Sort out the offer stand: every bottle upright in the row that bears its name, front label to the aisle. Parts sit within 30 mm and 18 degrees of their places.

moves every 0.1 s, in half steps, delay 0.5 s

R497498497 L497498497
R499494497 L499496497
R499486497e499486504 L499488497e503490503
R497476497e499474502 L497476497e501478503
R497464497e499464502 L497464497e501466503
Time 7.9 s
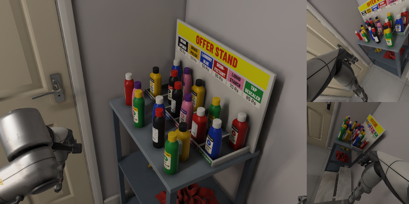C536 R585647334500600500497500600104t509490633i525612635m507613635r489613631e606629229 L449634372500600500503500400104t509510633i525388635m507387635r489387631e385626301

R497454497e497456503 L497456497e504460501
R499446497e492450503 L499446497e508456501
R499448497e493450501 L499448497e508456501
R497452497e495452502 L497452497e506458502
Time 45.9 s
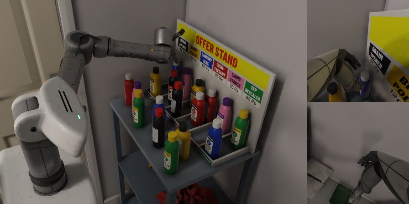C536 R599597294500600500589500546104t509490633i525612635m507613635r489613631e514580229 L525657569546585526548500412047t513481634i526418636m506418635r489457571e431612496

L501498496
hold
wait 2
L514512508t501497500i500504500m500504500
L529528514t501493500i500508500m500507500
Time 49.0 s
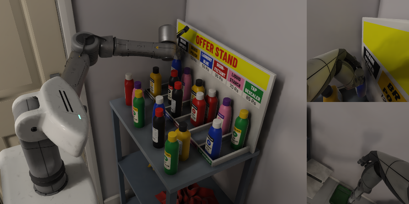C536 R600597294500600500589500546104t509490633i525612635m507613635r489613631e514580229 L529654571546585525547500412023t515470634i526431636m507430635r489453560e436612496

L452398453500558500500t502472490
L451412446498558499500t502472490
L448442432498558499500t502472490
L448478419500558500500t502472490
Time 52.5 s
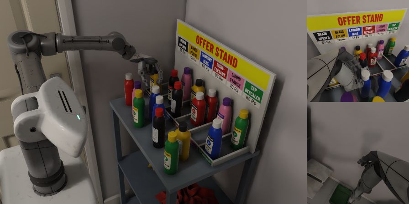C536 R599597294500600500589500546104t509490633i525612635m507613635r489613631e514580229 L501656516528587460417501444042t514478634i526420635m507420636r489454565e386606483

L543498537504428506500e583502535
L544502535504430506500
L543500532504434506500
L539508526501440507500
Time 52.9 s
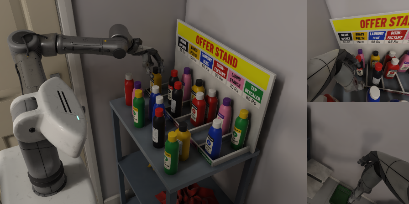C536 R599597294500600500589500546104t509490633i525612635m507613635r489613631e514579229 L507652527539589478453498412046t514480634i526418636m507418636r489457571e392607486

L531506519500456506500
L520506510499472504500
L507502503499486502500
L500500500502494501500
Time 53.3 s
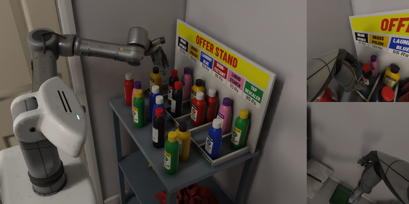C536 R599597294500600500589500546104t509490633i525612635m507613635r489613631e514580229 L516653536541591501503500400047t513481634i526418636m507418636r489457571e410607493

hold
hold
hold
hold
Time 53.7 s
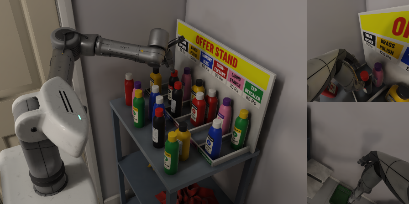C536 R600597294500600500589500546104t509490633i525612635m507613635r489613631e514580229 L522654540536593511531499405047t513481634i526418636m507418636r489457571e422608495

hold
hold
L497498501
hold
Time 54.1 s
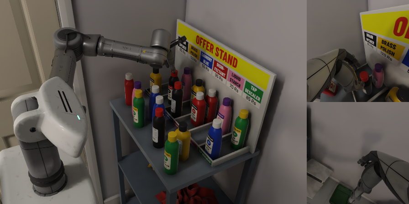C536 R599597294500600500589500546104t509490633i525612635m507613635r489613631e514580229 L522654540536593512532500405047t513481634i526418636m507418636r489457571e423608495

hold
hold
hold
hold
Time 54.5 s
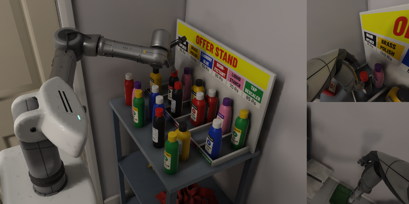C536 R599597294500600500589500546104t509490633i525612635m507613635r489613631e514580229 L522654540536593512532500405047t513481634i526418636m507418636r489457571e423608495

hold
L508516501t500497500i500504500m500504500
L519532506t501494501i500508500m500507500
L515536506t501491501i500510500m500510500
L506528502t502489500i500511500m500511500
L496516499t501493500i500506500m500506500
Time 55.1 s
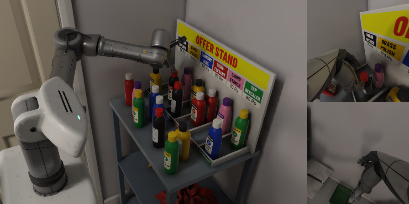C536 R599597294500600500589500546104t509490633i525612635m507613635r489613631e514580229 L522654541536593512532500405047t513481634i526418636m507418636r489457571e423608495

L497506497t500500499i500506500m500505500
Lt501489497i499505498m500505498r500500499
Lt502477493i498510497m499510496r500500497
Lt503468489i498513495m499512494
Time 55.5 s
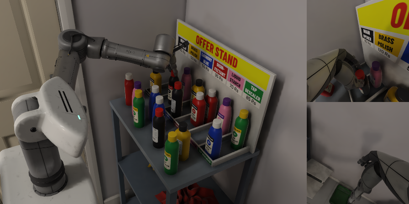C536 R600597294500600500589500546104t509490633i525612635m507613635r489613631e514580229 L525661542535593512532500405028t515472635i526428636m507428636r489457571e426611496

Lt503470489m499513494r500500497
Lt503470489i498515495m500514494r500500497
Lt503471490r500500497
L496490499t503471490r500500497
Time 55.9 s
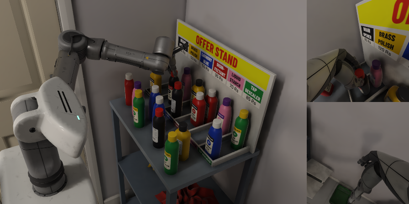C536 R599597293500600500589500546104t509490633i525612635m507613635r489613631e514580229 L525662541536593512532500405024t515471634i526431636m507431636r489457570e426611496

L498478499t503471490r500499497
L498454499t503471490r500499497
L498438499t503472490r500499497
L496450499t502473490i497514495m499513494r500499498
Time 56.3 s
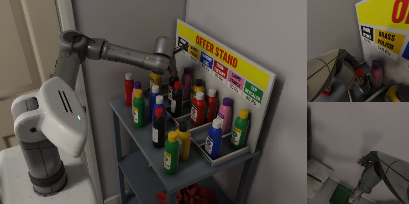C536 R599597293500600500589500546104t509490633i525612635m507613635r489613631e514580229 L525662541536593512532500405022t515469634i527431635m507431635r489457566e426611496

Lt502473490
Lt502473491r500498499
L498498499t503473490
L497496501t503472490m499514494
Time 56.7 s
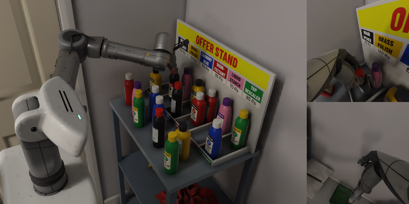C536 R600597294500600500589500546104t509490633i525612635m507613635r489613631e514580229 L525655542536593512532500405022t515469634i527431635m507431635r489456562e426609496

L494492515499500502500t503472490
L493490538499500504500t503472490e515496500
L494492575499500504500t502472490e525498501
L500494601t502472490i498515495e535510503
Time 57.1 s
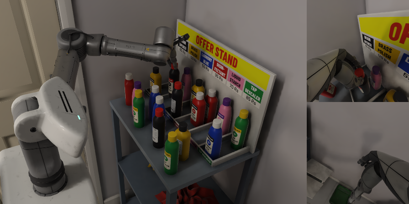C536 R600597294500600500589500546104t509490633i525612635m507613635r489613631e514580229 L525652542536593512532500405022t515469634i526431635m507431635r489454560e426609495

L514510605502502501500t502472490e554518504
L526526590t502472490e565526504
L526534560t502472490e555524503
L518536531t502473490m500513494
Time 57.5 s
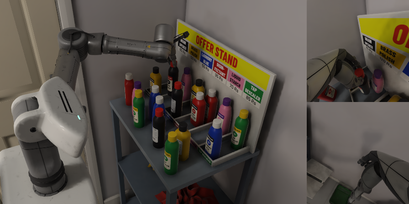C536 R599597293500600500589500546104t509490633i525612635m507613635r489613631e514580229 L524652550533594511532499405022t515469634i526431635m506431635r489453560e428608495

L507532509t502473490
L500520500t502473490
L497508497t502473490
Lt502473491
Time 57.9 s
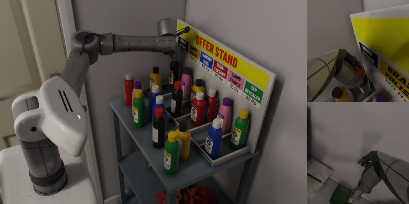C536 R600597294500600500589500546104t509490633i525612635m507613635r489613631e514580229 L528657570533594510531499405022t515469634i527431635m506431635r489453560e439612496

Lt502473491
Lt502473490
L499500497t501479494i497511497m499510496
Lt500493498i499504499m500503499
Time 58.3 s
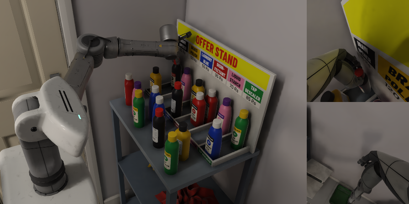C536 R599597294500600500589500546104t509490633i525612635m507613635r489613631e514580229 L529662571533594511531500405022t515469634i527431635m507431635r489453560e441615497

L497498497t500501500i501500500m500499500
Li501499500
L498496499i500499500m500499500
L496492499t500501500i499499500m500499500
L493482495t500502500i499497500m500497500
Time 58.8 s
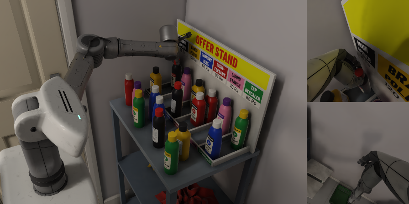C536 R599597294500600500589500546104t509490633i525612635m507613635r489613631e514580229 L529662571533594511531500405023t515470634i526430636m507431635r489453560e441615497

L491464486t499506500i499493500m500494500r500501503
L493450474503498499500t499508500i499490500m500491500r500501506
L505454450503496499500t499507500m500492500r500501506
L521468431r500501506
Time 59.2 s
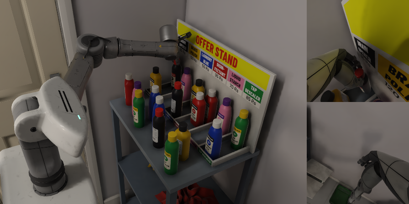C536 R600597294500600500589500546104t509490633i525612635m507613635r489613631e514580229 L529662571533594511531500405027t515472634i527428636m507429636r489453560e441615497

L532494425499496497500r500502505e512488496
L538514427
L531520444r500501502
L519516464498500499500
